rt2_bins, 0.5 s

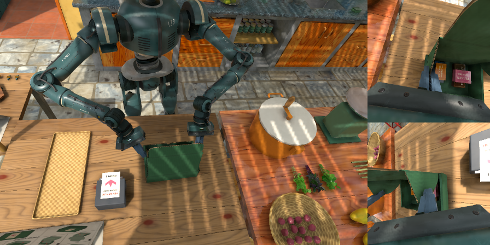R 523 -195 178, 48 36 -80, -4 -90 -44, 0. L 574 48 177, 51 -15 -85, -30 -95 -1, 2. Base. Camera 934 -288 1023, -49 31 -81, 38 92 12

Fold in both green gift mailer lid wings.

0 107 133 108 160 117 143 254 106 134 103 109 61 131 254 128 128 128
